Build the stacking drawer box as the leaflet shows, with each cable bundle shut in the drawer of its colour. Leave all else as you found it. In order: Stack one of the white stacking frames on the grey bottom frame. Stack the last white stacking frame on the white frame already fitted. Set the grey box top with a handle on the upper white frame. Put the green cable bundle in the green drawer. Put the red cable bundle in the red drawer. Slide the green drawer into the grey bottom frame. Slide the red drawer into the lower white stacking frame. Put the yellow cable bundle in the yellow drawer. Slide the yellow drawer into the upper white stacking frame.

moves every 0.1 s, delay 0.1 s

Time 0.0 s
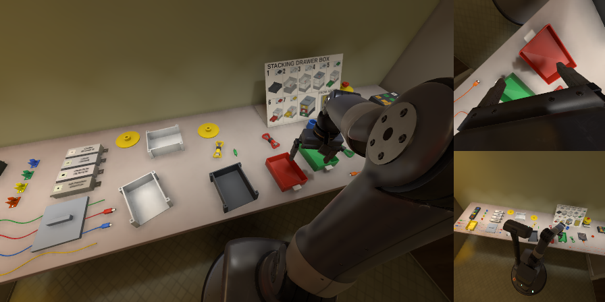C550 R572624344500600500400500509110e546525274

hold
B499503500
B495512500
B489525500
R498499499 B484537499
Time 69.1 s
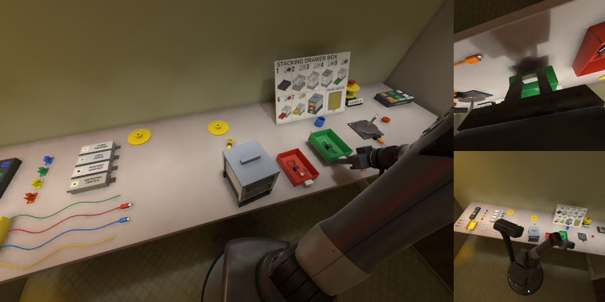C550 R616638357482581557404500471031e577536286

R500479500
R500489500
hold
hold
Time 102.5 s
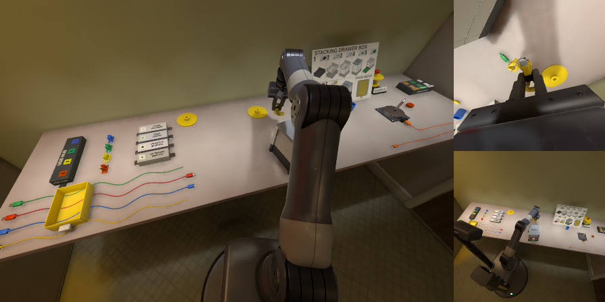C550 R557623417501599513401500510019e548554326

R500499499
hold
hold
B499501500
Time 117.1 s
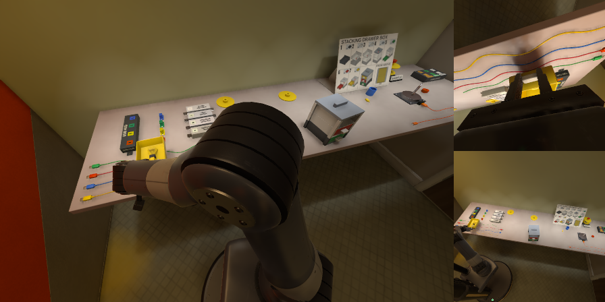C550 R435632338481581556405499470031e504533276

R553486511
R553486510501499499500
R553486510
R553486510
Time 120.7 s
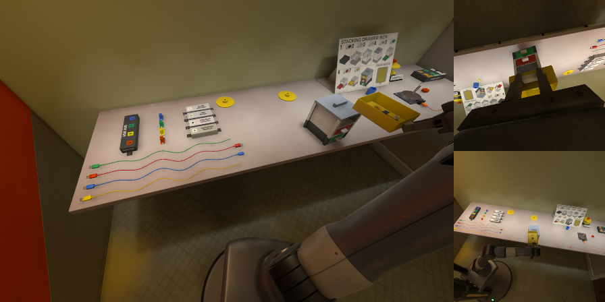C550 R642592351475580554409500458031e580536280

R518546498
R507545499
R502538499
R499526499
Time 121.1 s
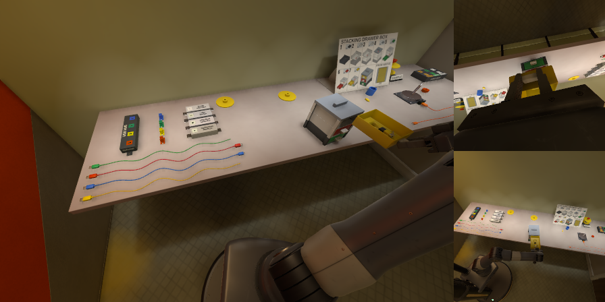C550 R649611351475580554409500458031e590543283

R499513499
hold
R499500500
hold
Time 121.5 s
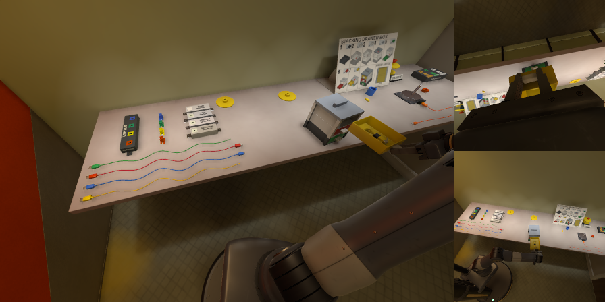C550 R649617351475580554409500458031e592544283

R499499500
hold
hold
R498499499
hold
hold
R499499500
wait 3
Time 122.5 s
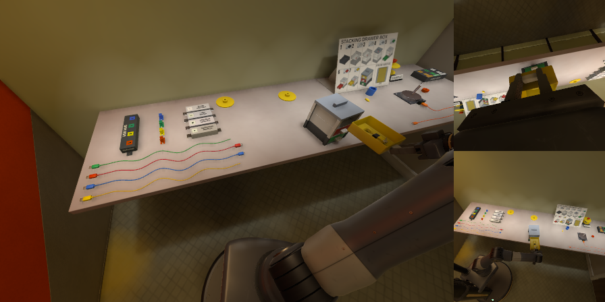C550 R649617351475580554409500458031e591544283

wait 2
R501503503500497500500
R503507508500493501500
R503509510500492501500
R503508509500493500500
R502505506500495500500
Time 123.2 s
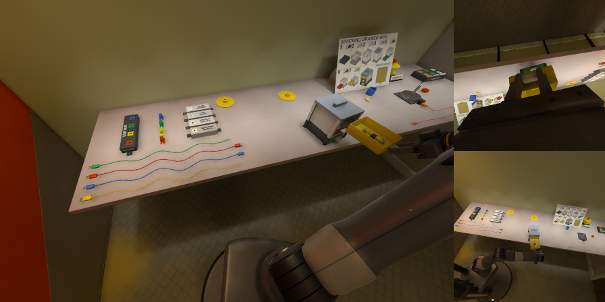C550 R650619353470580552413499451031e595548286

R501502504501497500500
R497500506
R495499509
R495499509
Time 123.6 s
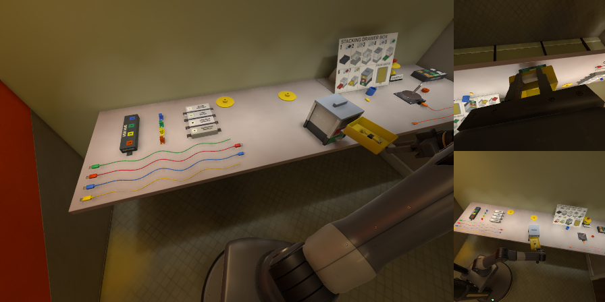C550 R650621356468580550415500447031e597551289

R496499507
R497500505
R498502504
R500501504
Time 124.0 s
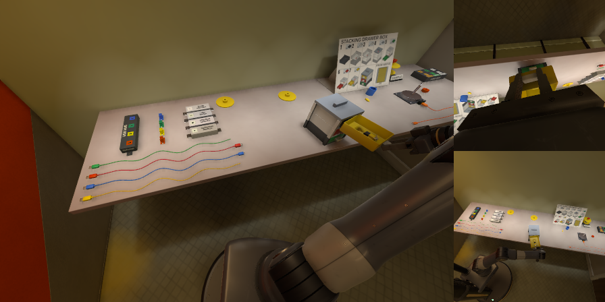C550 R649621360468580550415500447031e597552290

R500500504
R500499503
R499499504
R496499505500502500500
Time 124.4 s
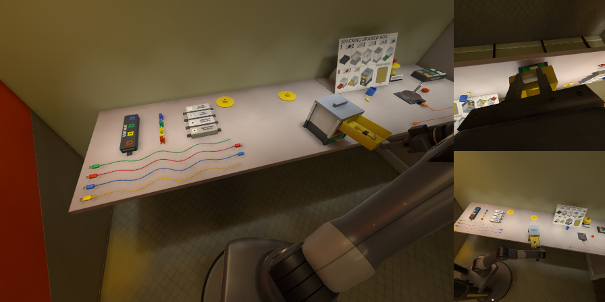C550 R649622361468580550415500447031e597553291

R492499506500504500500
R487498507500506500500
R485498508500507500500
R489498505
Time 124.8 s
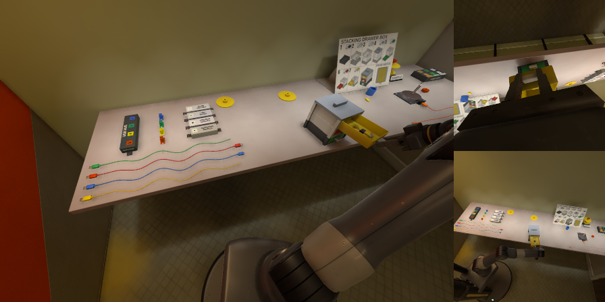C550 R646622364470580551413499451031e595550292

hold
hold
hold
R494499508501501500500
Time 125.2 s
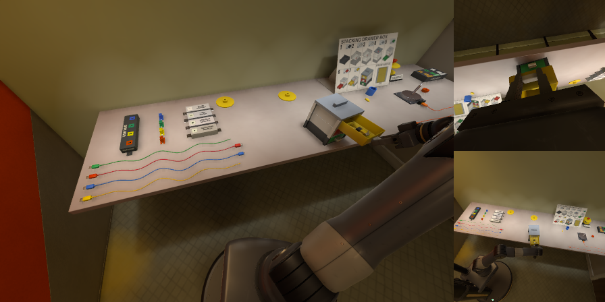C550 R643622365472581552411499454031e592548291

R487500517501502500500
R482499527501502500500
R480499533
R480499537500500500500
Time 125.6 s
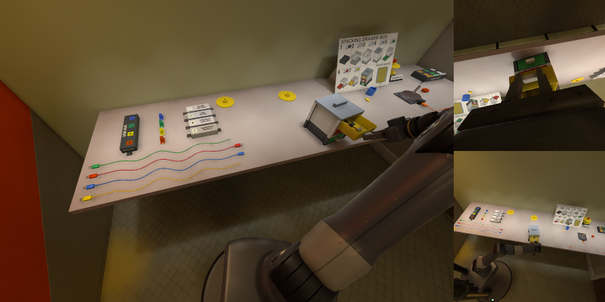C550 R638622374474580554410500457031e590548294

R481499537
R484499530
R488499521
R493499512
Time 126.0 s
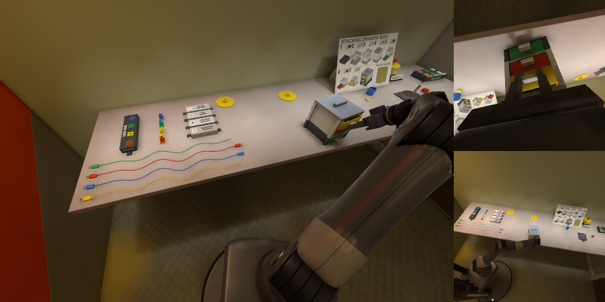C550 R631622389474580554409499458031e587550301

R495499507
R497499502
R498500501500500500514
R498500501
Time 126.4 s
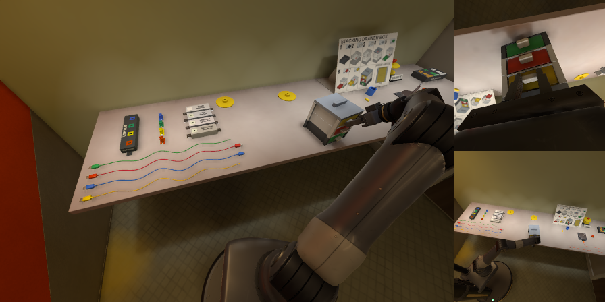C550 R630622391474581553410499457031e587551304

hold
hold
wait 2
R504496489501499500535
R510490476
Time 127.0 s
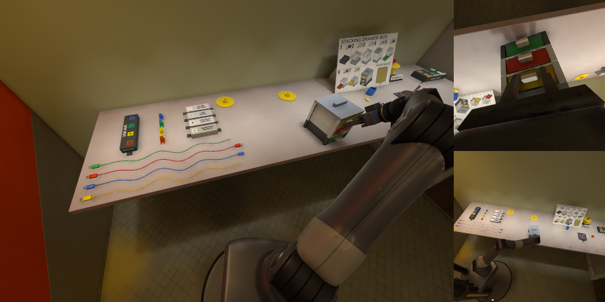C550 R629622392474581553409499458045e587551304

R517480464
R518473460
R517472462
R513476469
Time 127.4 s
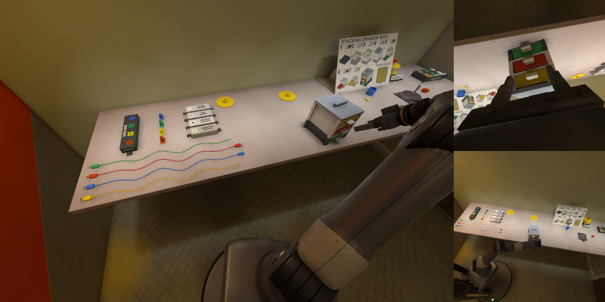C550 R636614379474580554410500457074e587547296

R508484480
R505491489
R502496496
hold
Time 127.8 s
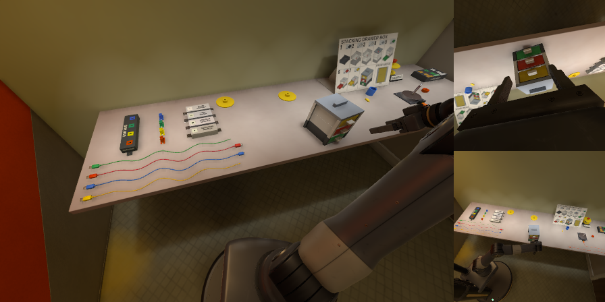C550 R640607369474580554410500457080e587544291

hold
hold
hold
hold
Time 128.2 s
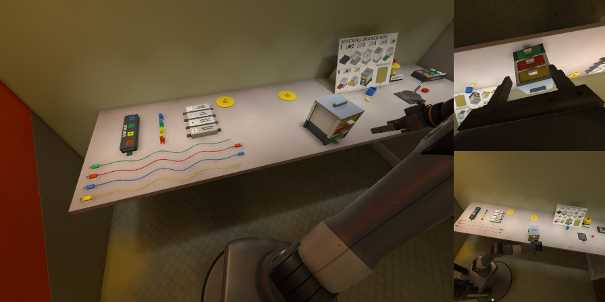C550 R640607369474580554410500457080e587544291

hold
hold
hold
hold
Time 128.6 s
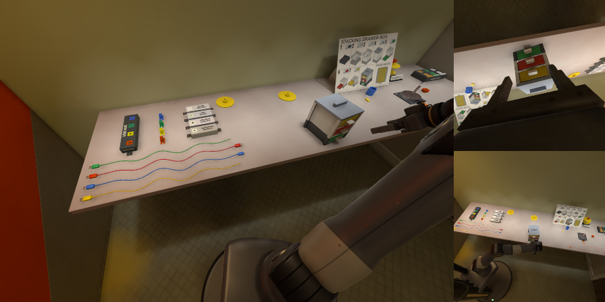C550 R640607369474580554410500457080e587544291

done
